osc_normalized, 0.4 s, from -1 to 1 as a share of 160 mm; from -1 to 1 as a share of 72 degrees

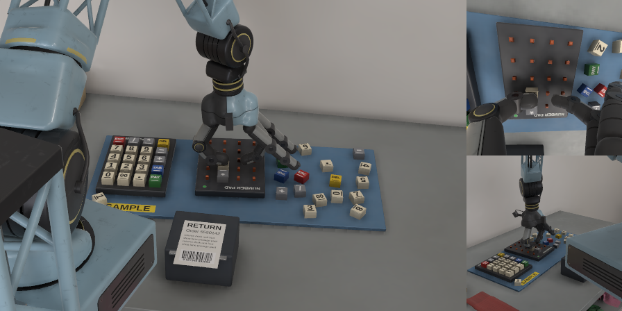R 681 -16 47, 3 -9 -100, 39 -92 10, 22, tips 0 -23 156, 30 120 161, 0 23 161, -30 122 159. Camera -520 -524 998, 75 32 -58, 41 -91 3

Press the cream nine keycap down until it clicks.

[-0.002, 0.008, -0.047, 0.000, 0.000, 0.000, 0.69, 0.000, 0.000, 0.000, 0.000, -0.007, 0.006, 0.000, 0.000, 0.000, 0.000, 0.000, 0.000]
